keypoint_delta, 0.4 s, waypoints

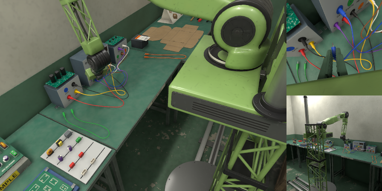R -325 665 929, -36 81 46, 79 -1 62, 12. Base. Camera 790, -3 65 76, 100 5 0

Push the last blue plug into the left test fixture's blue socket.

R426508453485500472458500466
